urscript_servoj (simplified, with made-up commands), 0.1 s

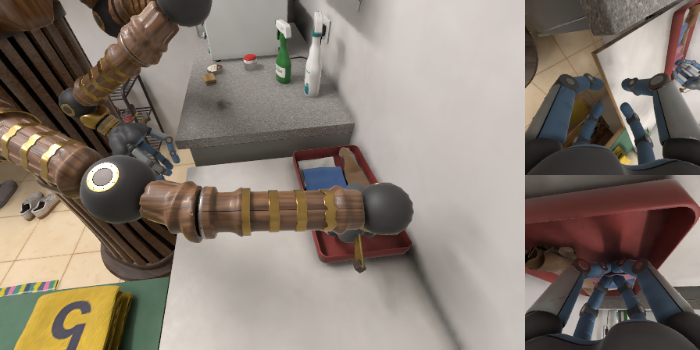R joints 12 78 -75 34 103 -87 -135, 875 -41 857, -17 50 -85, -86 34 37, 9, tips 0 -15 178, 12 -4 177, -1 14 178, -12 3 177. L joints -20 106 -122 145 66 -101 37, 345 -51 885, 67 6 -74, 46 75 48, 53, tips 0 36 179, 36 0 179, 0 -37 179, -36 0 179. Torso joints 240. Base. Camera 834 -444 1419, -26 62 -74, 94 33 -5
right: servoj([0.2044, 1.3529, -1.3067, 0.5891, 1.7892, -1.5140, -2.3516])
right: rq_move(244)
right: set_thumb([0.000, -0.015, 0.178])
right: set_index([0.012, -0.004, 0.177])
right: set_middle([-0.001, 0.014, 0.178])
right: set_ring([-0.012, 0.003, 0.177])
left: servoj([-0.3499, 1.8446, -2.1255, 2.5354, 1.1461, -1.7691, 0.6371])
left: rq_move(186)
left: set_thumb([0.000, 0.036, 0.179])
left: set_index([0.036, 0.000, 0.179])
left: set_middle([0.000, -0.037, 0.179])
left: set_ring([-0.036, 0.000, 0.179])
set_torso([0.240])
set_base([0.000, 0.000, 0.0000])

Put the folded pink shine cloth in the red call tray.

right: servoj([0.2016, 1.3527, -1.3096, 0.5859, 1.7844, -1.5129, -2.3516])
right: rq_move(255)
right: set_thumb([0.000, -0.006, 0.173])
right: set_index([0.002, 0.000, 0.171])
right: set_middle([0.000, 0.002, 0.171])
right: set_ring([-0.002, 0.000, 0.171])
left: set_thumb([0.000, 0.036, 0.178])
left: set_index([0.037, 0.000, 0.179])
left: set_ring([-0.037, 0.000, 0.179])
set_base([0.000, 0.000, 0.0004])
